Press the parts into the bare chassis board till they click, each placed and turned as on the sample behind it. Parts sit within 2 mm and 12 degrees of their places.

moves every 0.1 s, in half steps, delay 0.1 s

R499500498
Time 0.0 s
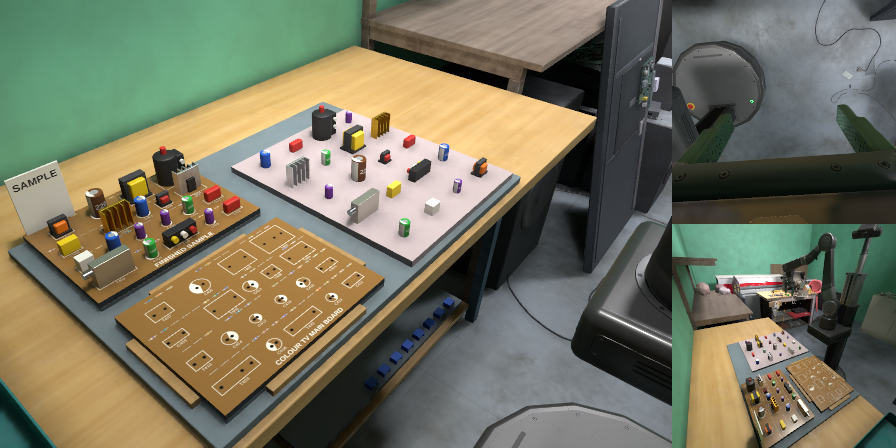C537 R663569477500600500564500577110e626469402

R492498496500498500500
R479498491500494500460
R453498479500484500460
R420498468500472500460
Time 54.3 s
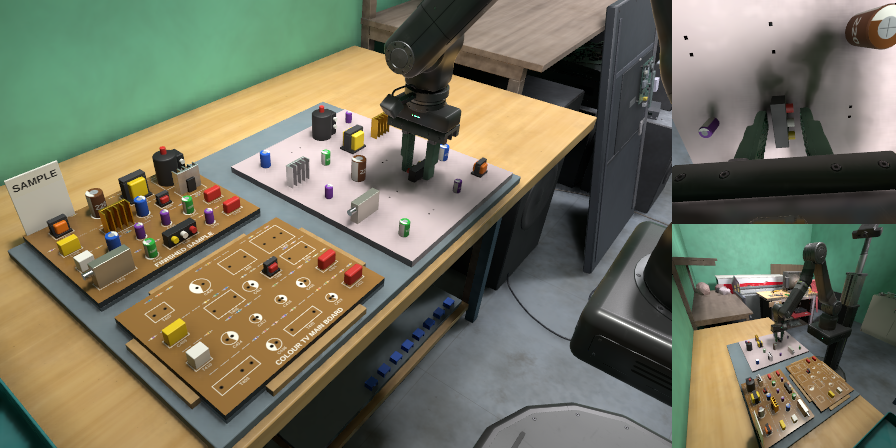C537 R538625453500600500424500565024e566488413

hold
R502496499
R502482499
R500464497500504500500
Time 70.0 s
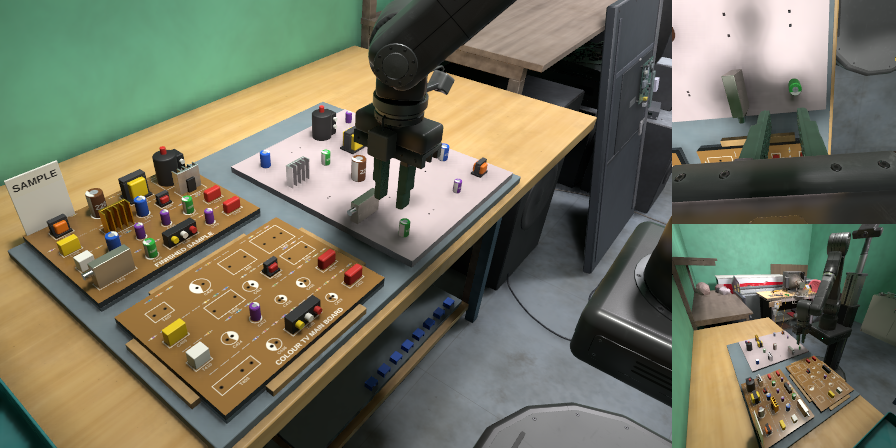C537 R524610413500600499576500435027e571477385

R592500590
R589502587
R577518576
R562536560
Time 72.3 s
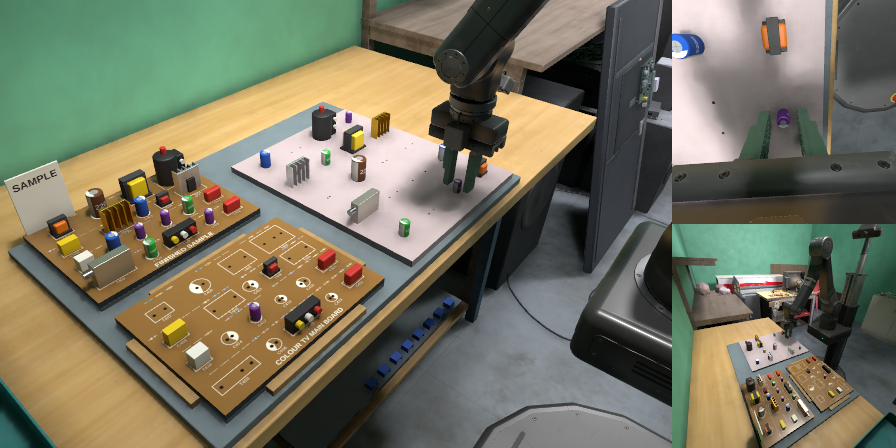C537 R553623441500600500576500435027e573481407

R502502499
hold
hold
hold
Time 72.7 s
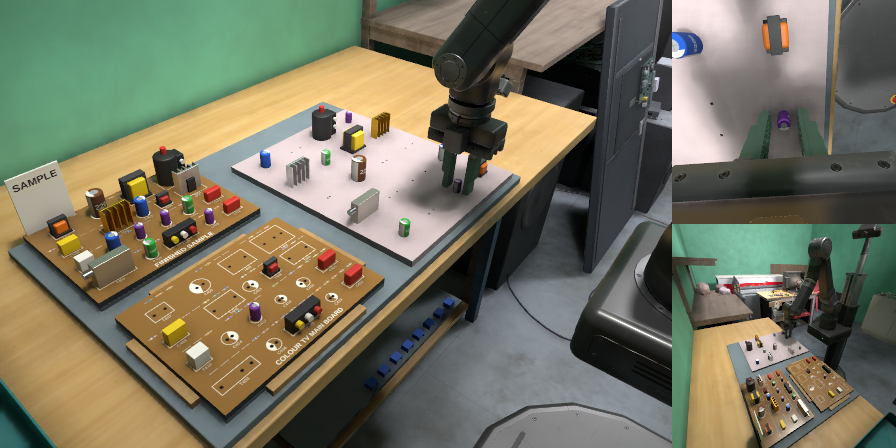C537 R553624441501600500576500435018e572482407

hold
R502496499
R502482499
R500466497500498500500
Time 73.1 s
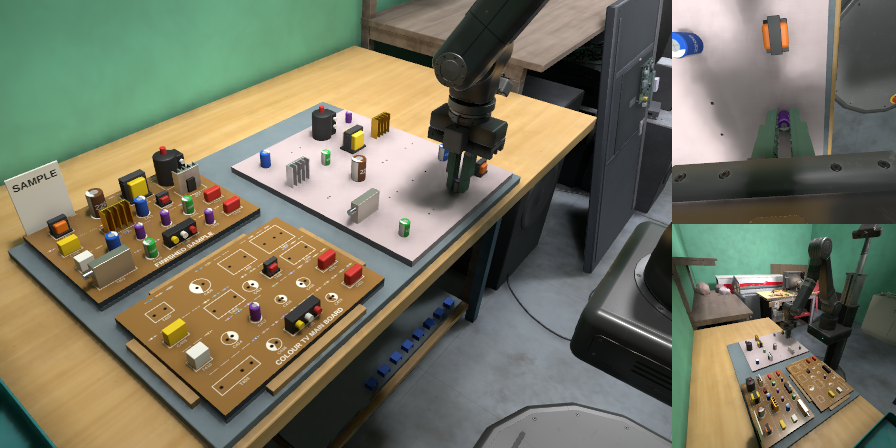C537 R553623441501600500576499435011e572481407

R492448488500484500500
R481440474498466501500
R467458458498442501500
R457484442500422500500
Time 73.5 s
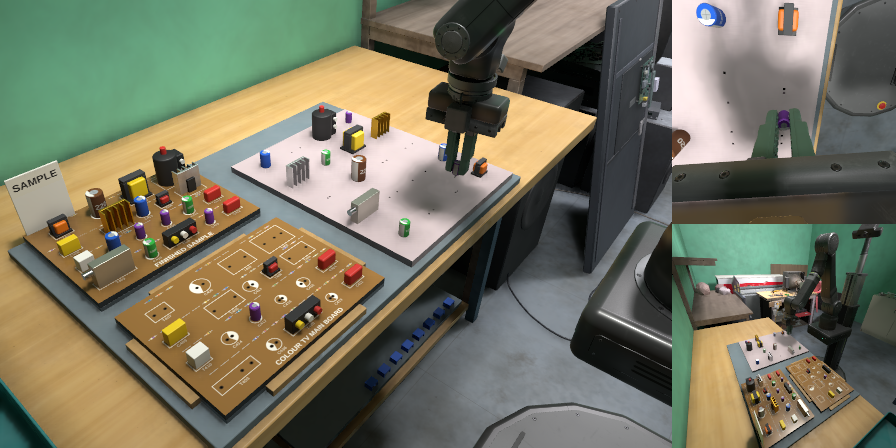C537 R550613437500600500587500451011e579476400

R450498438500414500500
R450500435498412501500
R450500435498412501500
R449500436500412500500
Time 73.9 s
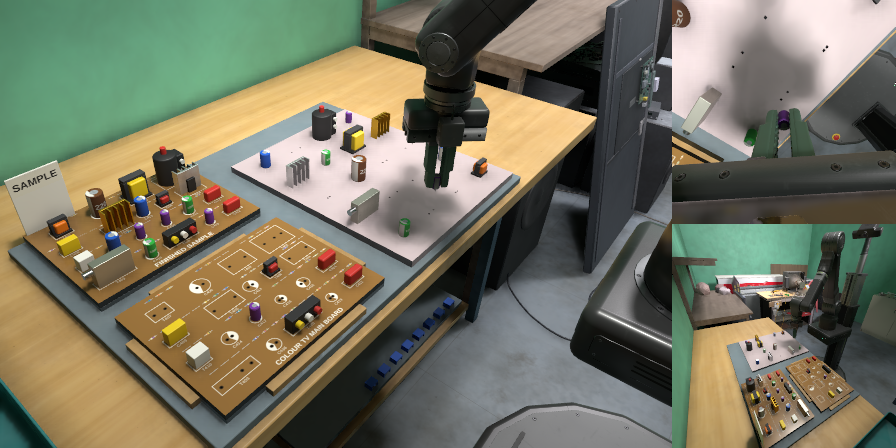C537 R539612423500600500599500515011e577475392

R450500438500410500500
R451498436498410501500
R451498436498412501500
R449500436498412501500
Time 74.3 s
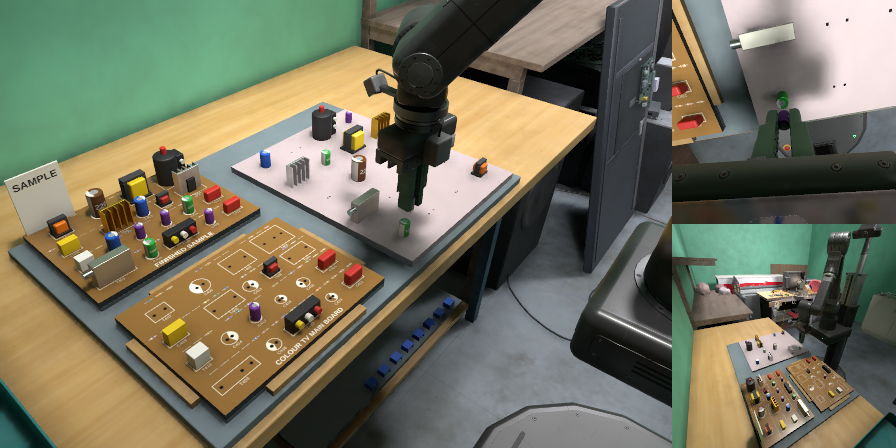C537 R527612409500600500566500575011e572476384

R449500436498410501500
R450498438500410500500
R451498436500410500500
R451500436498410501500
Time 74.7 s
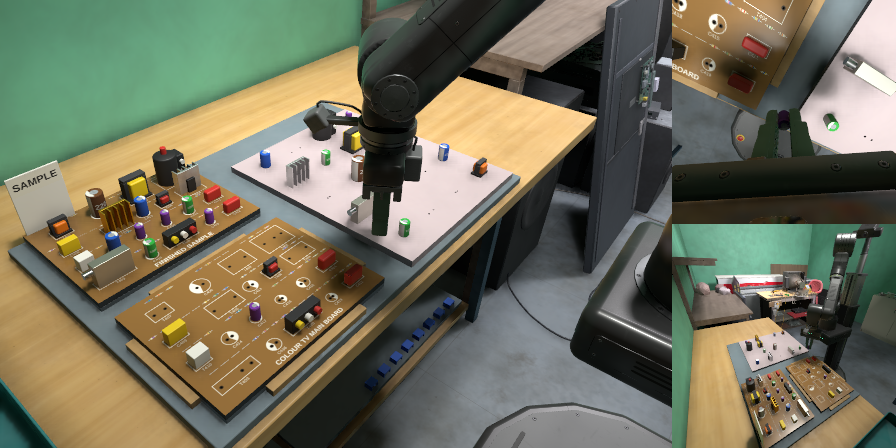C537 R515612395500600501503499600011e567478377

R451498436498412501500
R451502439498414501500
R458520447500424500500
R468536459500440500500
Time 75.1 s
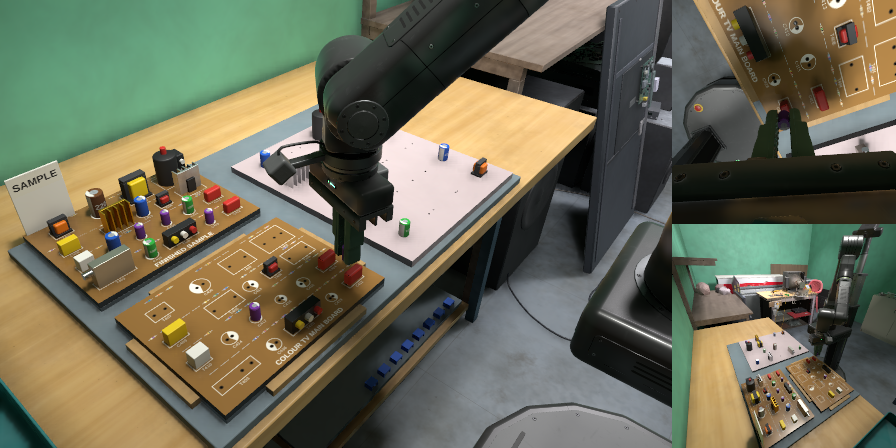C537 R504613381500600500441500581011e562481370

R482538476498464501500
R495528491498486501500
R502514499
hold
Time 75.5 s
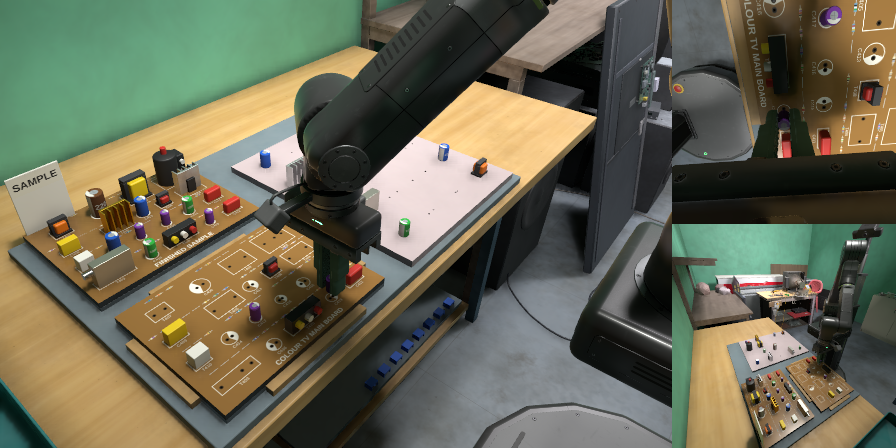C537 R500620376500600500424500565011e554487366

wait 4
R503498503
hold
hold
hold
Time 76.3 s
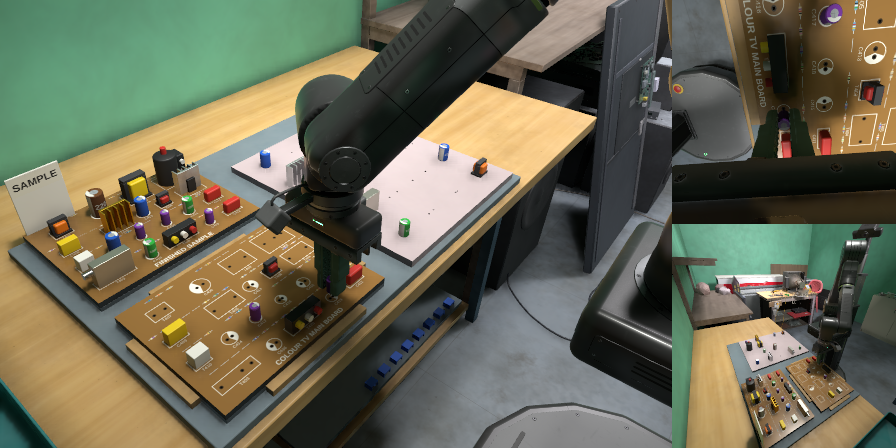C537 R501620377500600500424500565011e554487366

R502504499
R502508499
R504506502
R507504505
R505506503
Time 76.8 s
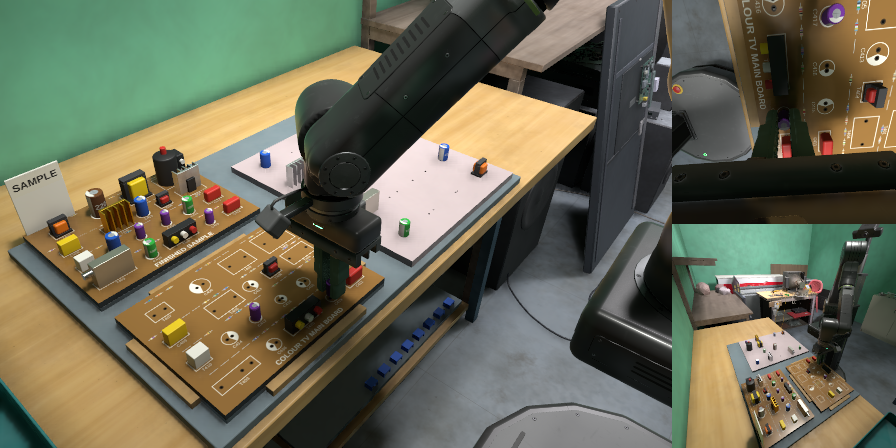C537 R501622376500600500424500565011e553487366

R503514500
R503524500
R503530500
R503528500
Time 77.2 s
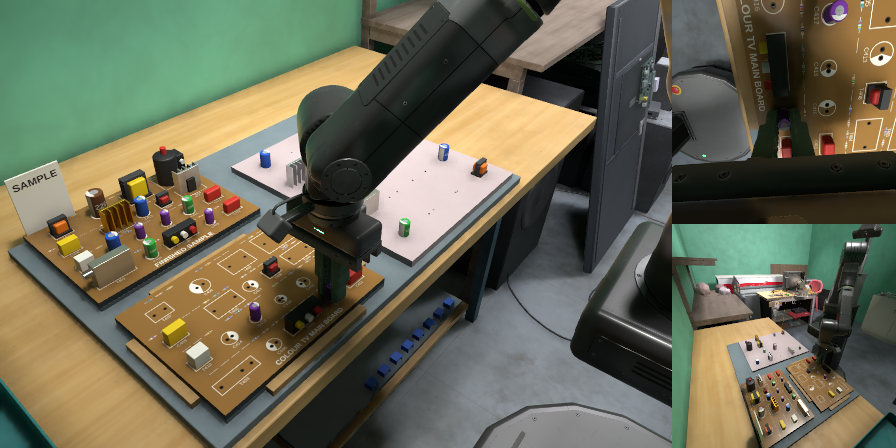C537 R501623377499600500424500565011e552488366

hold
R503528500
hold
R503526500
R503516500
R503504500
